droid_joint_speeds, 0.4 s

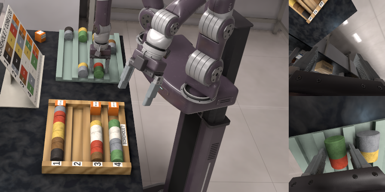R joints 61 24 62 94 22 0 27, 186 -418 891, 0 0 -100, 94 -34 0, 61. L joints 19 -4 -7 127 0 41 0, 379 297 1294, 37 13 -92, -32 95 0, 94. Torso joints 842. Base. Camera 922 1259 2080, -42 -70 -58, -89 43 13

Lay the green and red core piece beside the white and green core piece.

[0.00, 0.01, 0.00, -0.01, -0.01, -0.01, -0.01, 0.36, 0.00, 0.00, 0.00, 0.00, 0.00, 0.00, 0.00, 0.00, 0.000, 0.000, 0.000, 0.000]
